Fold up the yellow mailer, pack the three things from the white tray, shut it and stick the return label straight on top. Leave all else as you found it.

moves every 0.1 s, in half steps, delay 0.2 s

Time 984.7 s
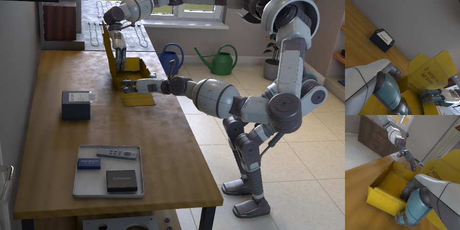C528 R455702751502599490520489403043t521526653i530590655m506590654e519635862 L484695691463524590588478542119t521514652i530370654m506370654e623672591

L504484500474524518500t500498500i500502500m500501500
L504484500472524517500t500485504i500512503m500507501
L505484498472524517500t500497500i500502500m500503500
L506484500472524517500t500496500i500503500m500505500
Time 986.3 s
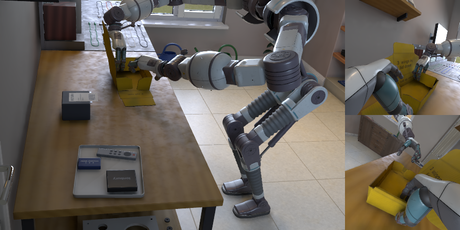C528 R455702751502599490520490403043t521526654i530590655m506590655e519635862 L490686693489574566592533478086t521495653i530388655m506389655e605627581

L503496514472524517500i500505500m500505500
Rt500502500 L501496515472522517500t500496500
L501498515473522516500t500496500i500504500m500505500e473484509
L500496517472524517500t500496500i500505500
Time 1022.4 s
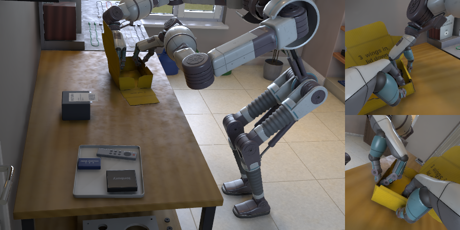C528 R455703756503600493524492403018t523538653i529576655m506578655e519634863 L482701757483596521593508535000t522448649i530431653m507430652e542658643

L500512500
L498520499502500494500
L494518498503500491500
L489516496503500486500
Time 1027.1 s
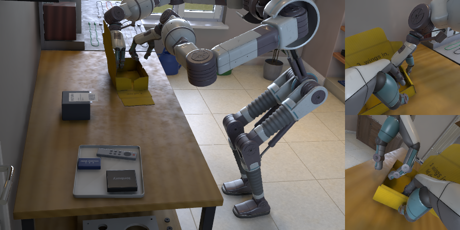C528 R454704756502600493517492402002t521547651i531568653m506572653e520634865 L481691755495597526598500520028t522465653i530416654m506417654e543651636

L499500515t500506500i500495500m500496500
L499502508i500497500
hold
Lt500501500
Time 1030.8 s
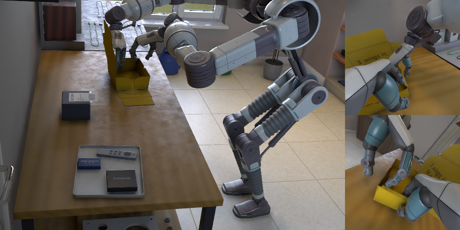C528 R455703756501600493517493402008t522543653i529570653m506573655e520634865 L481694759484595527596508528042t521473653i530411655m506411655e542656641

Ri500501500
hold
hold
Li497498501
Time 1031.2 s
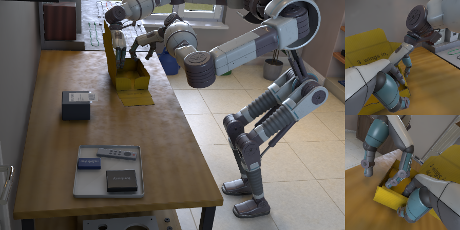C528 R455703756501600493517493402010t522542652i529572653m506575654e520634865 L481694759484595526596508528042t521473653i530411655m506411655e542656641

R492508499m500499500
R490510498
R489512500 Li497498501
hold
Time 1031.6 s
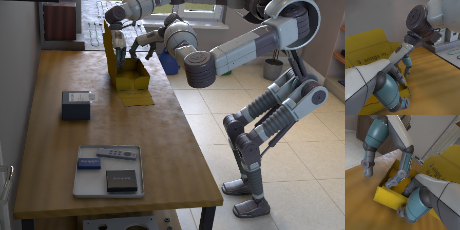C528 R455703756501600493517493402010t522543652i529572653m506575654e520634864 L481694759484595526596508528042t521473653i530411655m506411655e542656641

hold
R494506500
hold
Li498497502
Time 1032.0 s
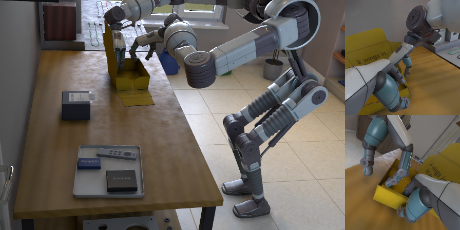C528 R454704756501600493517493402010t522543652i529572653m506574654e520635864 L481694759485595526596507528042t521473653i529411654m506411655e542656641

hold
R494506500t500497500i500502500m500503500 L498540499
R494504498 L496514500e489488511
R494502498t500496500i500504500m500505500 L493494502e488478510
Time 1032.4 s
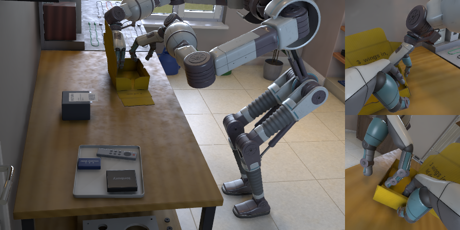C528 R454704756501600493517493402011t522542652i529572653m506575654e520635864 L481694759485595526596507528042t521473653i529411655m506411655e542656641

R497500497t499495501i500506501m500505501 L493480502i499498500
Rt499495501i500506501 L498474499498500493500
Ri501505501 L503484499i502501499
Li502502499
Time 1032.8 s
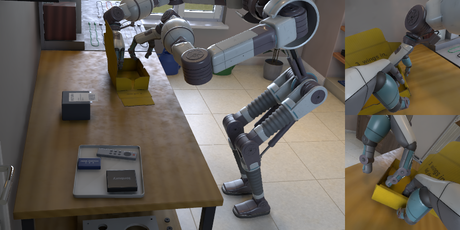C528 R453704755502600493517493402022t522537652i529578654m506581654e519634864 L480691759491597525596502528043t521473653i528409656m506411655e540652642

R500502500
hold
hold
hold
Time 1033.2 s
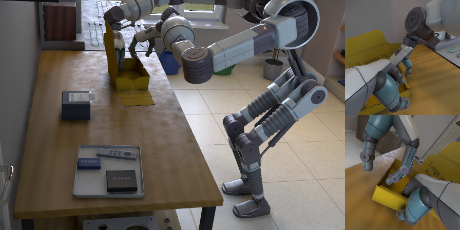C528 R453704755502600493517493402025t521535653i530581654m506581655e519634864 L481690759492597524596501528042t521473653i530411655m506411655e540652642

R504498500
R506496500
hold
hold
hold
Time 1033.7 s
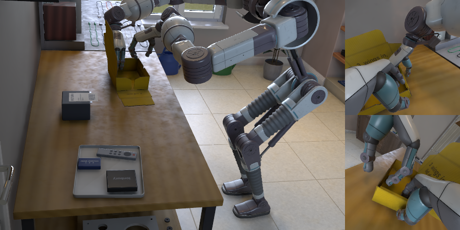C528 R454703755502600493517493402025t521535653i530581654m506581655e520634864 L481690759492597524596501528042t521473653i530411655m506411655e540652642

R500476500500496500500t500499501i500501501m500501500 L524486464500502500500
R500450500500492500500t500498501i500502501e493474497 L546470428498504499500t500502500i500498500m500498500e534480425
R501432496502488501500 L551466408495512496500t500503500i500497500m500497500e545466408
R504432495503488499500t500499500i500501500m500501500 L544474412491522490500t500501500i500499500m500499500e545458412
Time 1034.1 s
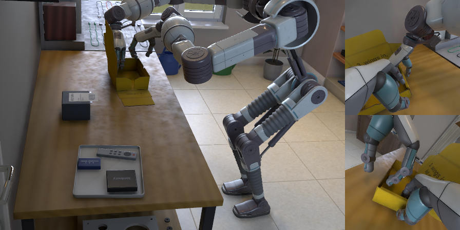C528 R454700756502600493518493402027t521534653i530582655m506582655e519632864 L483688755492597524596501527042t521473653i530411655m506411655e543650635

R500436500503490499500 L533480418488528487500t500504500i500496500m500496500
R499444502503494499500 L524484424487530489500t500501500i500499500m500499500
R502464494502508501500t500499500i500501500m500501500 L523484425487530489500t500505500i500496500m500496500
R509486486502526501500 L524482424487530489500t500501500i500499500m500499500e548462439
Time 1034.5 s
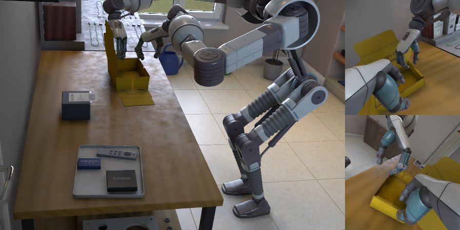C528 R455687755502600494526494404029t521533654i530583655m506583655e518626863 L492683737501598518599497512049t521476653i530407655m505407655e553643619

R514500486503538499500t500498500i500501500m500502500 L524480424488528487500t500504500i500496500m500496500e548456441
R513500483500540500500t500499500m500501500 L523482425488528487500t500501500i500499500m500499500e548462445
R512504485500540500500t500498500i500501500m500502500 L522484425487528489500t500504500i500496500m500496500e549468450
R512502485502538501500t500499500m499500500 L520482424487530489500t500501500i500499500m500499500e547468454
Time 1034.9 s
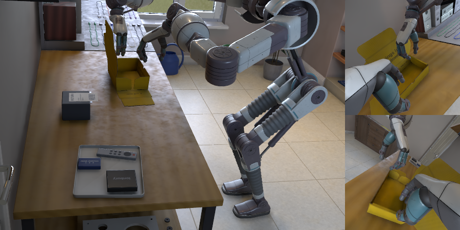C528 R457683753501600496507496400031t521532654i530584655m506584655e520623867 L497679721511599508599490492055t521479653i530404655m505404655e563635607

R512502485502538501500t500498500i500502500m500502500 L520480424487530489500t501504500i500496500m500496500e545466459
R512500485502538501500t501500500i500501500m500501500 L516484423487528489500t501501500i500499500m500499500e544470463
R512500485500540500500t500498500i500502500m500502500 L505496417488530487500t500504500i500496500m500496500e542480469
R513502483500538500500t500499500i500501500m500500499 L492508407488532485500t500501500i500499500m500499500e541488470
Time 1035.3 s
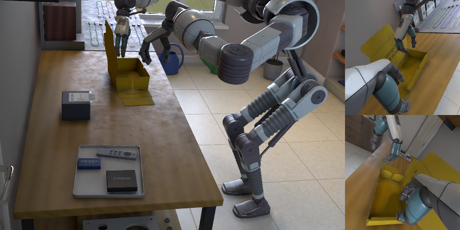C528 R459684750501600497480497402034t521531654i530585655m506585655e523619871 L502676705518598496594481473060t521482653i530402655m505401655e572629598

R513502483502538501500t500498500i500502500m500501500 L485516403490534486500t500504500i500496500m500496500e536492477
R513500483502538501500t500499500i500500499 L483518402490534486500t500501500i500499500m500499500e530494481
R513502483502540501500t500498500i500501500m500502501 L485518403488534487500t500505500i500496500m500496500e525494484
R513500483502540501500t500499500m500501500e493488491 L485516403488534487500t500501500i500499500m500499500e519494488
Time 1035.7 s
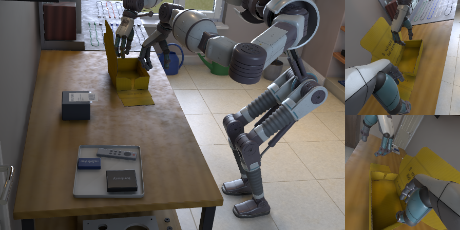C528 R462684746501600498454499411037t521529653i530587655m506586654e523615871 L501677686525595484583470454066t521485653i530399655m505398655e580627592

R512502485502538501500t500498500i500502500m500502500e490490486 L485516403488534487500t500505500i500496500m500496500e514496492
R511504483500538500500t500499500m500501500e488496485 L485516403488534487500t500501500i500499500m500499500e514496492
R510520485500536500500t500498500i500502500m500502500 L485518403488534487500t500505500i500496500m500496500e508496495
R509542488502530501500 L485518403488534487500t500501500i500499500m500499500e500494500
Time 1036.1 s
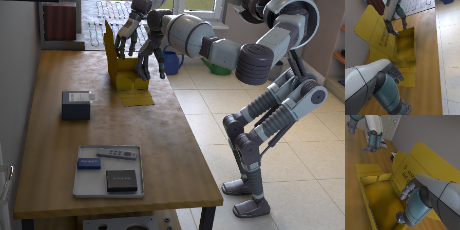C528 R464684743500600499431500427039t521528653i530588655m506588655e521614869 L498680665528591470567459438072t521488653i530396655m505395655e584626590

R507574494502518501500 L485516403488536487500t500505500i500495500m501496500
R503594497 L487516410488534487500t500507500i500493500m501493500
R502570501 L492512442493520491500t500510500i500490500m500490500
R500526500 L497504480495508496500t500511500i500489500m500489500
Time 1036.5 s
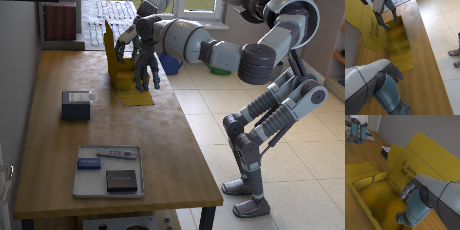C528 R466695741501600500419500441042t521527653i530589655m506590655e519621865 L495684644527586456545448427079t521492653i530392655m506392655e585625590

Lt500509500i500492500m500492500
hold
R502500501 L500498500
R500502500
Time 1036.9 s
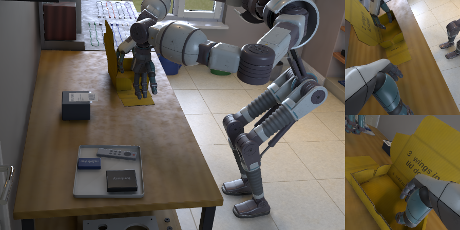C528 R466701741500600500419500441042t521526653i530589655m506590655e519622865 L495685639527584452539445426104t521504653i530380655m506380655e584625590

L498500499
L498500499
hold
hold
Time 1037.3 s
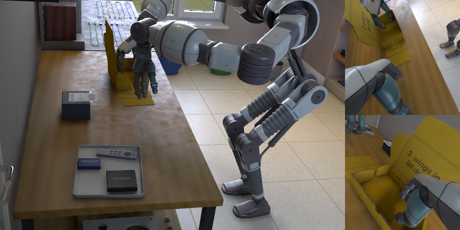C528 R466701741500600500419500441042t521526653i530589655m506590655e519623865 L495685639527583452539445426106t521506653i530379655m506380655e584625590

Lt501499500i500499500
Lt522488502i500490497m500495500
Lt556458495i503472489m500482498
Lt571424475i505459479m500460492
Lt550401451i507455468m500441475
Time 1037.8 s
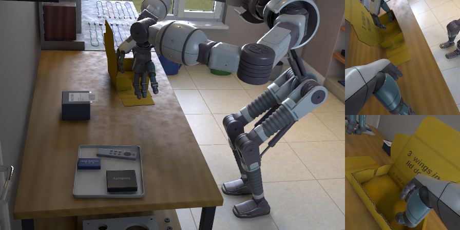C528 R466701741500600500419500441042t521526653i530589655m506590655e519623865 L495685639527583452539445426102t544494655i531369652m506374655e584625590

Lt505405442m500457480
Lt480437460m500475484
Lt476470482i501495494m500489490
Lt486490495
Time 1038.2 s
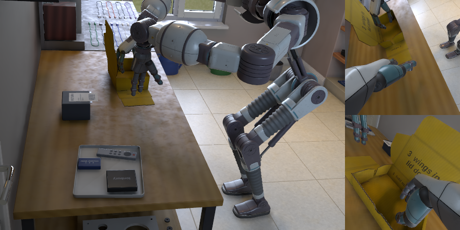C528 R466701741500600500419500441042t521526653i530589655m506590655e519623865 L495685639527583452539445426042t588383597i537325621m506317633e584625590

R500504500 L505504498t492496498
R499522497e496504494 L529520490t496498500
R500540496500498500500e495512492 L553542483500498500500
R501540496 L551566485t500499500e549514478
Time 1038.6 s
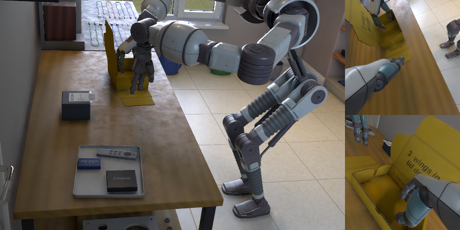C528 R465703741500600500419500441042t521526653i530589655m506590655e519623865 L497686638527583452539445426035t573372592i538323619m506311626e586626589

R500528500 L530576494
R497522501 L510564502t502500499
R499526504 L502544505t497499500
L496520511t498499500
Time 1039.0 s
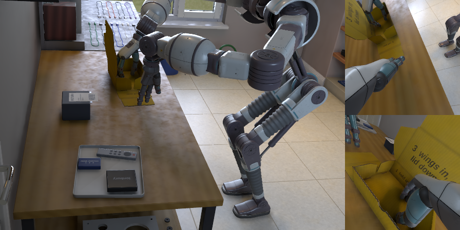C528 R466708740500600499420500440042t521526653i530588655m506590655e518625864 L504699636527583452540445427036t575373592i538323619m506311626e592630586

Rt501501500i499501500 L493512519m501500499
Ri499501500 L489510524
R499526504t501501500 L489508524t501500500
L492506516t501500500m501500500
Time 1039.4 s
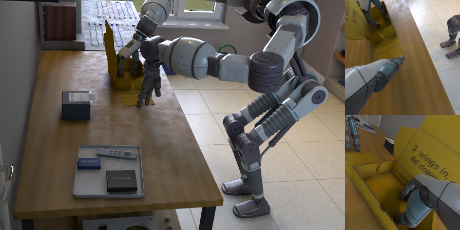C528 R466708740500600499420500440042t521526653i530589654m506590655e518625863 L503701639526585453541447426035t574372592i538323619m506311626e592631587

Ri500502501 Lt498499500m501498498
Rt502502500
Lm502496496
Lm502495495
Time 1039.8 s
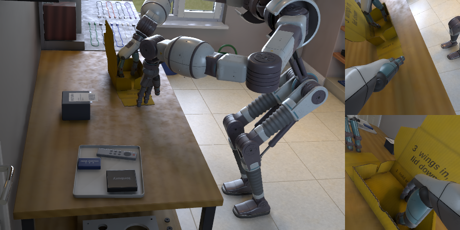C528 R466708740500600499420500440043t521526653i530588654m506589655e518625863 L503701641526585454541447426033t574372592i538323619m506314629e591631587

L495504509
Ri500503501 L493496514t501501500
Rt502503500 L493488514m502494493
L493478512t499500500m503492492
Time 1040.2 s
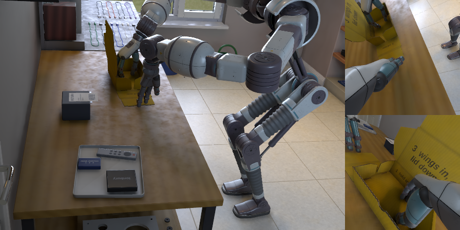C528 R466708740500600499420499440043t521526653i530588655m506590655e518625864 L503700642526584453541446426032t573372592i538323619m505315631e590631588

Rt503503500 L493460514t499499500
Rt503504500i500504501 L491444518t499499500m504491490e486474503
L490436522m504489487
Ri500505500 L488436526m505488486
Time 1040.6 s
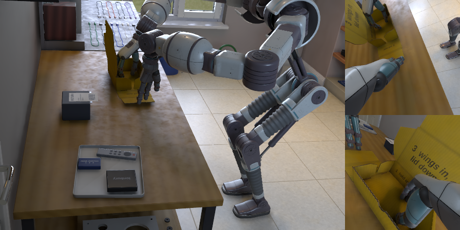C528 R465708740500600499420499440043t521525653i530588655m506590655e518625864 L502693643527583451541444428032t573372592i538323619m505316632e588629589

L487438529t501500500m505489485
L487442534
Ri499504501 L486446537t501501500m502497496
L484452537t499500500m501498497e474478514
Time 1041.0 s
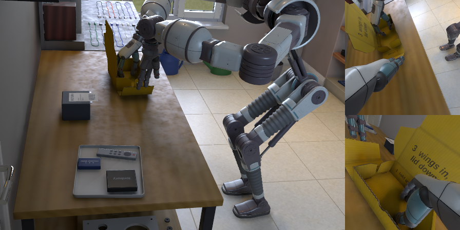C528 R466708740500600499420500440042t521526653i530589654m506590655e518625864 L501680649527583452540445427037t575373592i538323619m508308623e584624590

L488472526t498499500
L492490510i500501501m500497495
Rt503504500 Li500500501m499497495
Lt498499500
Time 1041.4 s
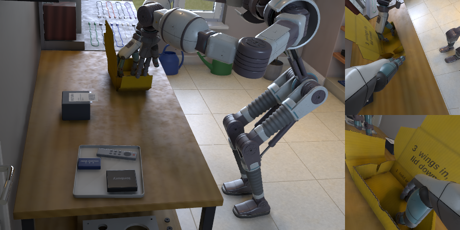C528 R466708740500600499420500439042t521527653i530589654m506590655e518625864 L499673654527583452540445427037t575373592i538323619m509307622e580621592

Li500499500m498498496
L498504495m498500500
L506514468m498501501
L513528441i500500499m498503503
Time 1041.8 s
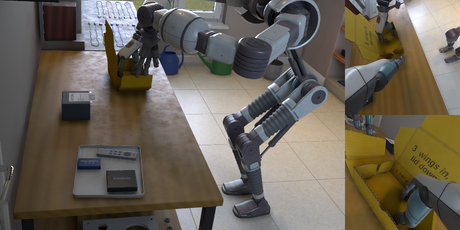C528 R466708740500600499420500439042t521527653i530589654m506590655e518625864 L499673654527583452540445427038t573372592i538322619m507306619e580621592

L516550435t501500500i500499499m499502503
L510568450i500500499m500502504
L504578465i500501500m500502504e528520487
L503580474t501500500e522520491
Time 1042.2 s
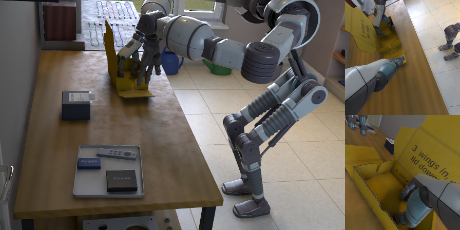C528 R466708740500600499420500439042t521527653i530589654m506590655e518625864 L503682642527584452540445426037t575373592i538321618m506308622e588625588

Ri500504501 L501582479t499500500e517522494
Rt504503500 L500582489
L494556511t499500500
L487524529t498499500
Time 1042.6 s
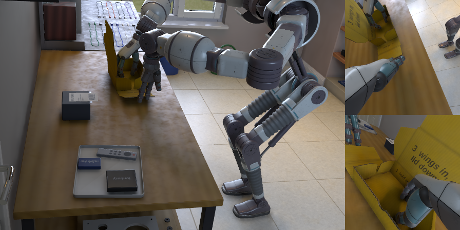C528 R466708740500600499420500439042t521527653i530589654m506590655e518625864 L504698638527583452540445427036t576373592i538323619m506310626e591630587

L490508526
hold
Li500499500m501501500
Lt499499500
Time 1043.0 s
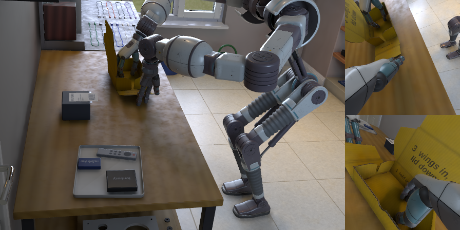C528 R466708740500600499420500439042t521527653i530589655m506590655e518625864 L503701642526584453540446426035t574372592i538323619m505310626e589631588

L496500500
L495478502m502502502
L496452505t501500500m502500501
L494438511t501500500m500499500
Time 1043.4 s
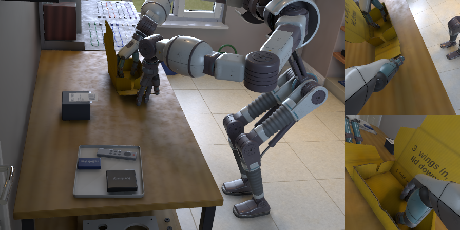C528 R466708740500600499420500439042t521527653i530589655m506590655e518625864 L502699642526584452540446426035t573372592i538322619m506311626e589631588

Ri499505501 L491438518e483472506
Rt504504500 L488444527t501500500m499500500
L485448535t499500500
L485454541
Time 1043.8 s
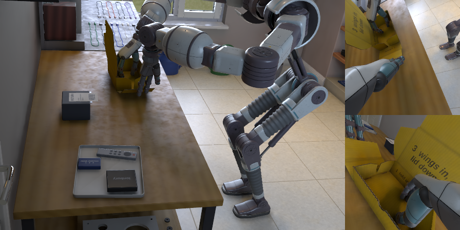C528 R466708740500600499420499439042t521526653i530589655m506590655e518625864 L501686646526584452540445427036t575373592i538323620m506310626e586626589

L481454546t499500500i500499499
L478452560t498499500
L475450574t498499500i500499498e445478533
L470456587i501498497e439476539
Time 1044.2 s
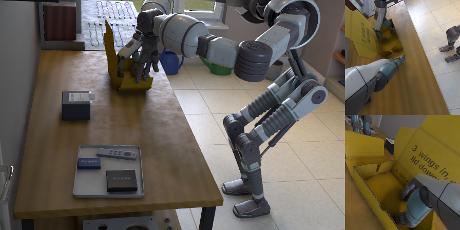C528 R466708740500600499421500439042t521527653i530589655m506590655e518625864 L499676656527583452540445427036t575373592i537323620m506311626e578623593

L468468593i501499497e431482549
L466488596t499500500i501499499e431496553
L470500585e445498546
L489506517i500501501
